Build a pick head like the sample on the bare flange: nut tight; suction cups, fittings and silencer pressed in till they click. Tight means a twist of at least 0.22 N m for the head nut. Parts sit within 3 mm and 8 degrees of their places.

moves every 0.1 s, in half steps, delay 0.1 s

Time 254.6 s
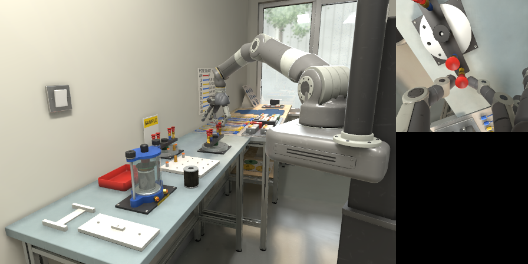C513 R531568610499600502436498577020t500477676i530615664m500519678r470616664e571475521

Rr500496502
Rr500495504
hold
hold
Rt500510496m500484494r500499500
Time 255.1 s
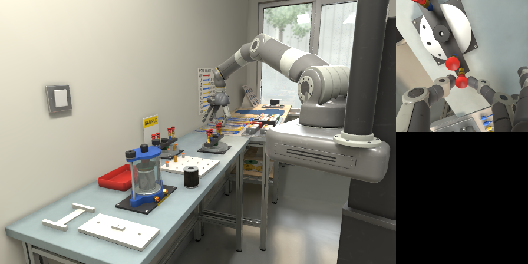C513 R531568610499600502436498577020t500477676i530611667m500519678r470612667e571475521

R500502500t500520491i500498501m500469485r500501499
R500506500t500530485i500494504m500455474r500497501
R500510500t500530486i500492505m500455474r500492505
R500514500i500492505m500455474
R500520500t500528487i500493504r500492505
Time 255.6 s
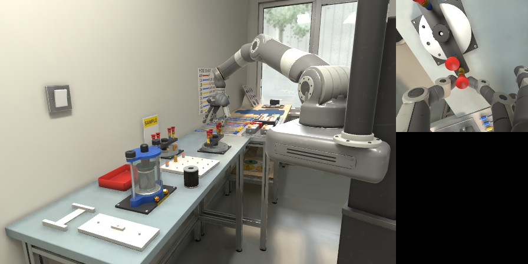C513 R531568611498600502436497577016t500479674i530605671m500518678r470607670e571476521

R500524500i500494503r500492504
R500526500
R500522500i500496502r500495502
Ri500496502r500496502
R500512500
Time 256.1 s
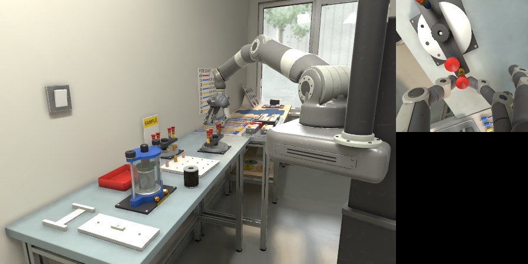C513 R531570611498600502436497577015t500480674i530597675m500518678r470597675e571476522

R500506500
R500500500
R500498500500500500500
R500498500
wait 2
Rt500514494m500475489
Rt500501500m500499500
Rt500499500m500501500
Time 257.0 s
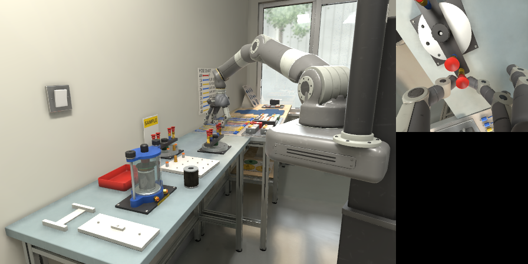C513 R531569611498600502436497577016t500479674i530595676m500518678r470595676e571476522

Rt500498500m500502500
Rt500497499m500502499
Rt500492500i500508496m500509499r500509496
Rt500489501i500517491m500510500r500517491
Rt500493501i500517490m500507500r500518489
Rt500497501i500515490r500515490
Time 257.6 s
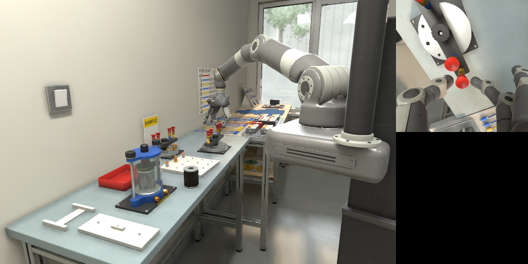C513 R531569611498600502436497577036t500469675i530607671m500529678r470607671e571476522

Ri500511491r500513490
R500488498i500511491r500510492
R500472498i500508493r500507494
R495458495500504500500
R486452484500508502500
